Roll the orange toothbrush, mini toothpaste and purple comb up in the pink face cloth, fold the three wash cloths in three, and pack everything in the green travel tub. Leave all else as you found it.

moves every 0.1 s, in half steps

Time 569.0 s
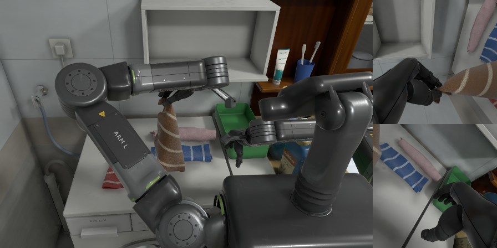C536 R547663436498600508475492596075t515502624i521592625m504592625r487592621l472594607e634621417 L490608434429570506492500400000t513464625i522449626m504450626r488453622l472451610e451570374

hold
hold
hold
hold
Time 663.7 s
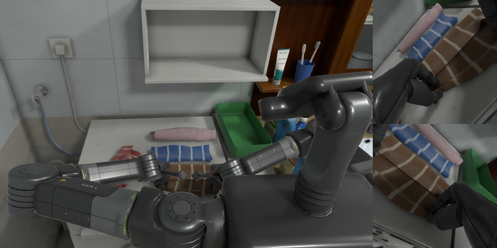C536 R533692422499600505490495599001t515535625i522552626m504551626r487548622l472549609e610627419 L486691424501600505480505402001t515465625i522449626m504450626r487453622l472451609e424617351

Rt503530488i498484493m501492495 Lt502472490i497516494m500507496
Lt503471488i497517493
Lm501507496
L500502500t502472488
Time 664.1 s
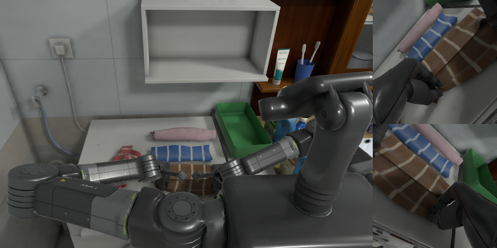C536 R532692422499600505490495599000t514536625i517551626m504551626r487547622l472549609e609627419 L486691424501600505480505402000t516463625i524450626m504451625r487453622l472451609e424617351

hold
Lt502472488
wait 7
R504486501 L500486500
R504470501 L499470502
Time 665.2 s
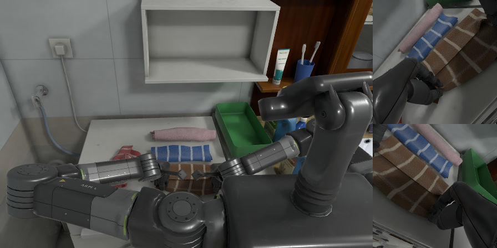C536 R533690422500600505490495599000t514536625i517551626m504552626r487547622l472549609e610627419 L486690424501600505480505402000t516463625i524450626m504451625r487453622l472451609e424617350

R503460503 L501460504
R501462502 L504460501
R502474501 L504472501
hold
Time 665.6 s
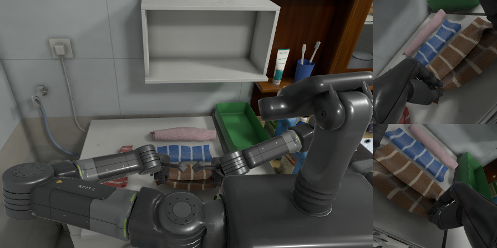C536 R533684423500600505490495599000t514536625i517551626m504552626r487547622l472549609e610624419 L486684425501600505480505402000t516463625i524450626m504451625r487453622l472451609e423615349

hold
hold
hold
R503496503498500501500 L502496501496500499500
R504492507492502500500 L503492505492500500500
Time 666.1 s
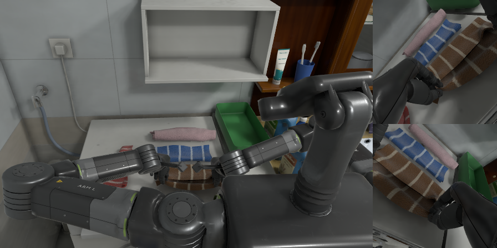C536 R533684423499600504490496599000t514536625i517551626m504552626r487547622l472549609e611624419 L486684425501600504480504402000t516463625i524450626m504451625r487453622l472451609e424615349

R504486516485502500500 L503486513487500501500
R505482522479502501500e506496500 L505484520481500503500e511476538
R506480524477502502500e516484502 L505480522477500502500
R506480526475502502500e520488501 L506480524477502502500
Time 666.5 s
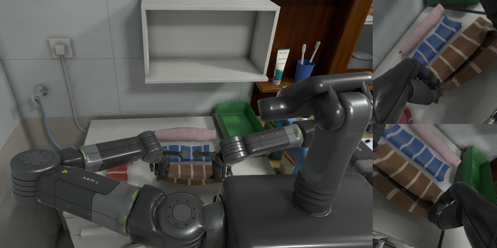C536 R533681427499600491491509599000t514536625i517551626m504552626r487547622l472549609e614622419 L487681428500600491480491402000t516463625i524450626m504451625r487453622l472451609e426611356

R507484531475500502500e515494500 L506484526477502502500
R506492533477500502500 L505490528476500504500
R507498537479500503500 L506496533476500504500
R506502541477500502500 L507500537477500502500
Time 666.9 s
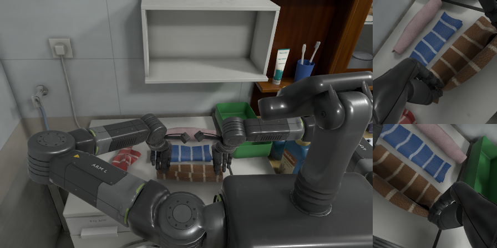C536 R534679433498596473491527596000t514536625i517551626m504551626r487547622l472549609e617622419 L487679434498596474480474406000t516463625i524450626m504451625r487453622l472451609e431607367

R506508541479500501500 L507506537477500502500
R506510539481500501500 L506512534479500503500
R506516534483500502500 L506516533483500502500
R507520531485500502500 L507520529485500500500
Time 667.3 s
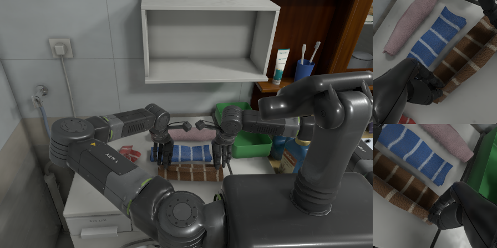C536 R535681442498591459491541591000t514536625i517551626m504551626r487547622l472549609e616625419 L488681441498591458480459411000t516463625i524450626m504451625r487453622l472451609e438606379

R506522526489500501500 L505522522491500502500
R505524522 L504524517
R503520511502500501500 L502518509502500501500
R501512502506500500500 L501512502504500499500e500500500
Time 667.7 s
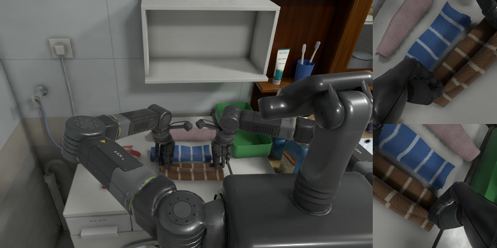C536 R535686446497589455491545589000t514536625i517551625m504551626r487547622l472549609e614628419 L489686445497589455481455413000t516463625i524450626m504451625r487453622l472451609e442609384

R502504499
hold
hold
hold
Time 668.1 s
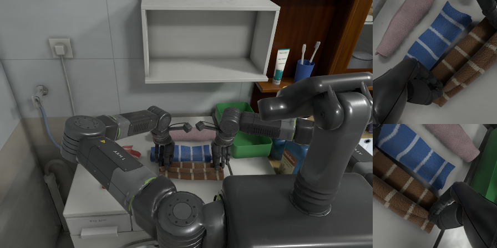C536 R535687446497590456491543590000t514536625i517551626m504551626r487547622l472549609e614628419 L488687445498590456481457412000t516463625i524450626m504451625r487453622l472451609e442608384

R503494497506502500500t504528489 L503494497506500500500
R502490494511502499500t503519493i503491497m500497498r500505501l499504501e504486501 L502490494511500499500t501481492i496509496m500500498r500495500l499495501
R501488490515500500500t501503497i503503499m500508499r500510500l499512501 L501488490515500500500t500497497i497495499m500490500r500490500l499487501
R502488486519498499500t501491499i503514500m500514499r500522502l500518500 L500488485519500499500t500509499i498484500m500483501r500478502l499482501
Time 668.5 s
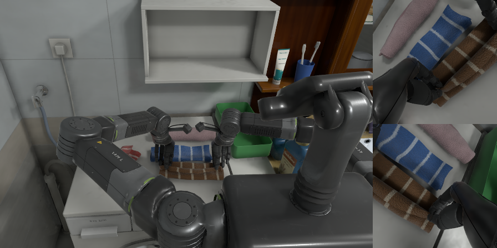C536 R535686446498593463492537592001t515537625i519552626m504553626r487551622l471553610e615626419 L488686445498593462480463409000t514462624i522448626m504448624r487449622l471446610e439608381

R502490484521500499500t500489500i502516500m500515500r500515500l501517499 L502488484521500499500t501512500i499484500m500484501r500485500l501484499
R502490486521500499500t500488500i502516499r500510499l502507499 L502488486521500499500t501514501i499485499m500488500r500490499
R502492486519500499500t500495500i501506499r500503499l501504500 L502492486519500499500t500506501i499494500m500496500r500497499
R500494485519500499500i500501500m500501500 L500494484519500499500t500501500i500499500
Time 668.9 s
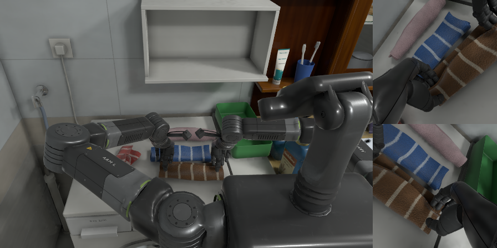C536 R535685444498597477492523597027t515526624i521569625m504568626r487567622l473568609e617624419 L488684443499597476480477405029t515475624i521431625m504432625r487433621l472431609e434608374

R500496485517500498500l500502500 L502496486517500498500i500502500
R501496488513500499500 L501496488513500499500
R502496492 L502496494506500500500
R503498497502500501500
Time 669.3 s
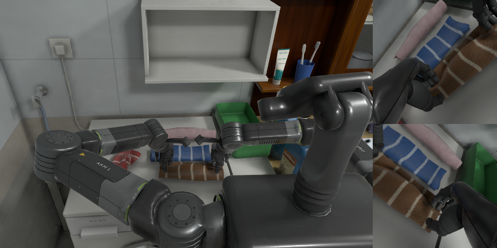C536 R535684442499599486492514599027t515526624i521568625m504568626r487568622l473570609e617624419 L488684441499599486480486403026t515474624i521433625m504433625r487432622l472431609e432609370

L502498499
hold
hold
hold
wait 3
